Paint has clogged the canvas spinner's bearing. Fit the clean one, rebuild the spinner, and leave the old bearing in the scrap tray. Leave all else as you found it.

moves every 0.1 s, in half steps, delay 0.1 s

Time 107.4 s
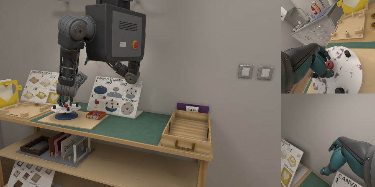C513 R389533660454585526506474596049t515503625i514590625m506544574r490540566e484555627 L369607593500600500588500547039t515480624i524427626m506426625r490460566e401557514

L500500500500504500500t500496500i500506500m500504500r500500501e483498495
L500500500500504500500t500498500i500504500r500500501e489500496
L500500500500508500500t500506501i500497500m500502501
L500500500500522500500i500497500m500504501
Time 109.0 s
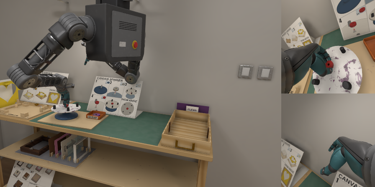C513 R389533660454585526506474596049t515503625i514590625m506544574r490540566e484555627 L369607592499600499509500400023t514472623i524433625m506434625r490459558e361539481

L505498503500576498500t505481494i499509497m500508496
L505500503500574498500t505478493i498511497m500510496r500499499
L507500503500574498500t505475491i498512497m500510496r500499499
L507500503500576498500t504474490i498513496m500510496
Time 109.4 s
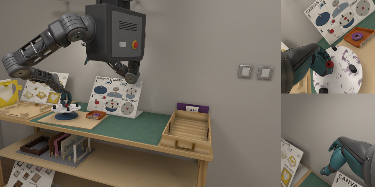C513 R389533660454585526506474596049t515503625i514590625m506544574r490540566e484555627 L368607592499600500455500411023t515472623i523433625m506435624r490458556e351527487

L507500503498580498500t504472490i499515496m500512496
L506500501498590498500t503473490m500511496
L506502501498602498500t503474491i498514496
L506502501498610498500t503477493i498512497m500508497
